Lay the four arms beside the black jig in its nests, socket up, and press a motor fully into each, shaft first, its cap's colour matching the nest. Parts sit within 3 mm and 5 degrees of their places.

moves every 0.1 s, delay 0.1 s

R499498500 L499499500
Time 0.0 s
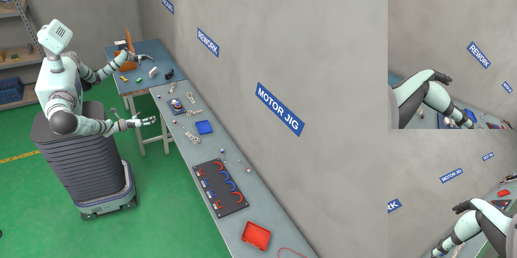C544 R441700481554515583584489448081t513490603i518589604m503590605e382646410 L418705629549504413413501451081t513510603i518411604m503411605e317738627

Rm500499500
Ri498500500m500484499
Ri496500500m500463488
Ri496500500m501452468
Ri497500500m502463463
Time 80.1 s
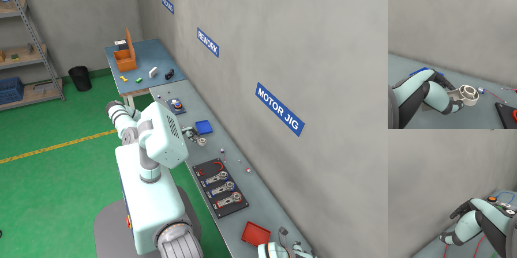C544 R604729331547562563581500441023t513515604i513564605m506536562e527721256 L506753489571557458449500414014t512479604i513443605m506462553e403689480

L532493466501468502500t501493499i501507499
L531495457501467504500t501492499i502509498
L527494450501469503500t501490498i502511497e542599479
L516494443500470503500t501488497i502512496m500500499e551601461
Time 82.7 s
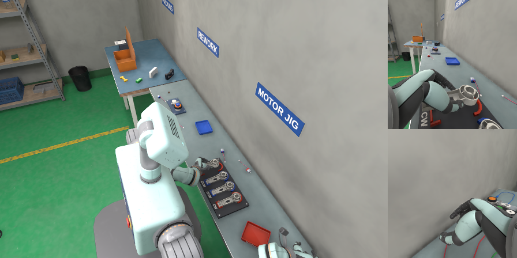C544 R604729331547562563581500441023t513515604i513564605m506536562e527721255 L521753444572562531540500408014t513479604i513443605m506462554e438749442

L499515502500500501500
L501515502
L503512502
L505507503500500500500
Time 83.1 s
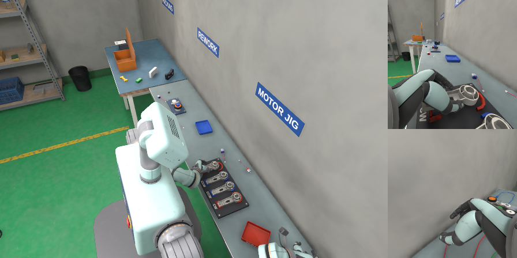C544 R604729331547562563581500441023t513515604i513564605m506536562e527721255 L522760444571563531540501408014t513479604i513443605m506462554e439748446

L507503504
L507501504500500499500
L505500502500500498500
L503499501501500498500
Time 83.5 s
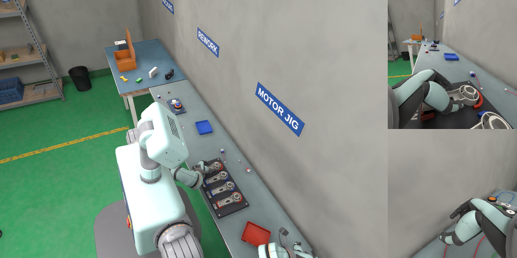C544 R604729331547562563581500441023t513515604i513564605m506536562e527721255 L525762446572562532540501408014t513479604i513443605m506462554e442747449

L500500501502500497500
L499501501502500496500
L499503501501500496500m500500501
L499503500501500496500i501507499
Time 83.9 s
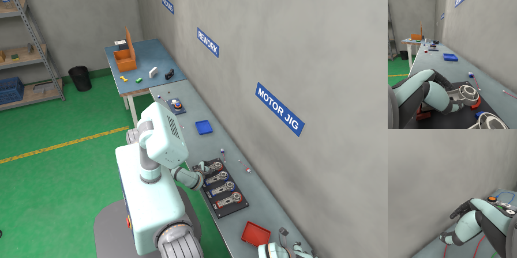C544 R604729331547562563581500441023t513515604i513564605m506536562e527721255 L526763446574558533540501408014t513479604i513443605m506462554e442746450

L499501500501500497500t501491498i501508498m500500499
L499500500501500498500t501490498i501510498
Lt501489497i501511497
Lt501487497i502512497
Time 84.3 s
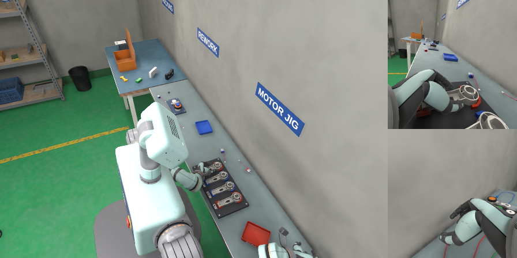C544 R604729331547562563581500441023t513515604i513564605m506536562e527721256 L525764446577554534540501408014t513479604i513443605m506462554e442746451

L499500501t501486496i502513496
Lm500500499
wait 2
Lt500493499i500506499
Lt500499500i500499500
Lt500501500
Lt500501500i500498500
Lt500502500i500498500
Lt500502500i500497500m500500501
Lt500504500i500496500
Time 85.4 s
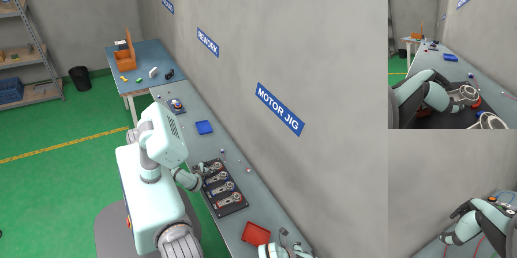C544 R604729331547562563581500441023t513515604i513564605m506536562e527721256 L525764446577554534540501408018t513482605i513441605m505462553e442746451

hold
Lt500502500
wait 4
L499499500
L499497500
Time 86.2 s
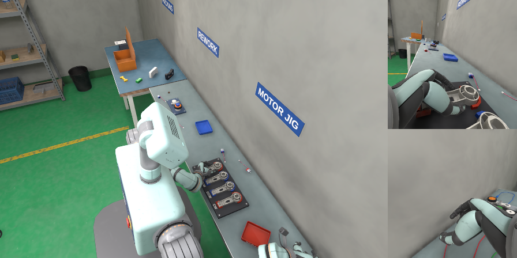C544 R604729331547562563581500441023t513515604i513564605m506536562e527721256 L525764446577554534540501408023t513485605i513438605m505462553e442746451

L499496500
Lm500501503
L499498500m500501505
Li500499500m500500505
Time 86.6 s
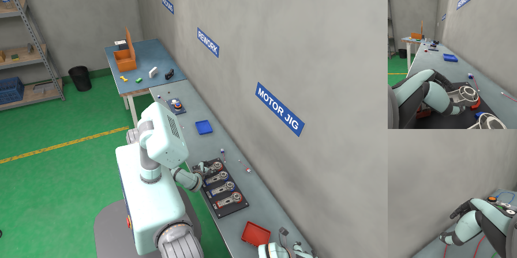C544 R604729331547562563581500441023t513515604i513564605m506536562e527721255 L525763446577554534540501408022t513485605i513438605m505463555e442746451

Lm500500505
Lm500500504
L498494500t500497500i500502500e501499503
L495486499t500492499i500507499m500500501e497501499
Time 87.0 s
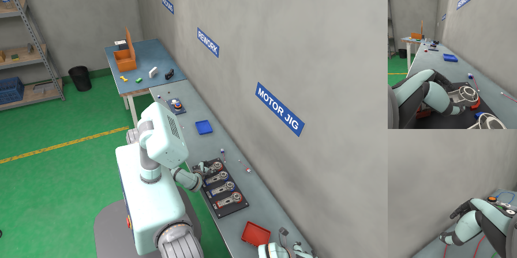C544 R604729331547562563581500441023t513515604i513564605m506536562e527721255 L525763446577554534540501408023t513485605i513437605m505463561e442746451

L493477498501501501500t500497500i500502500m500500501
L493469498502503503500t500501500i500499500
L498470502505508508500
L507480509510514515500
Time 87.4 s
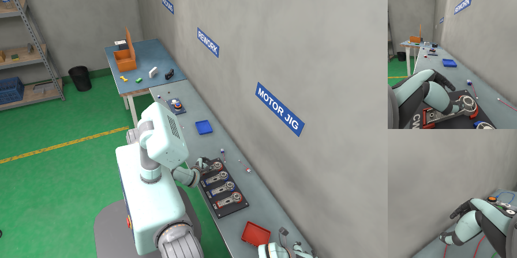C544 R604729331547562563581500441023t513515604i513564605m506536562e527721255 L523752445576557532536504407018t513482604i513439605m505463562e439747448

L514489513513518520500
L516492515514520523500
L515492515514521523500e515479536
L513492513513521523500e515475537
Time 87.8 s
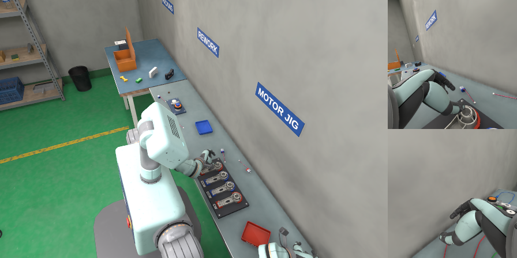C544 R604729331547562563581500441023t513515604i513564605m506536562e527721256 L529748451563574525504529404020t513483604i513438605m505463562e443743457

L512493513513521523500
L511493513513521523500
L509493513513520523500
L508493513513520523500
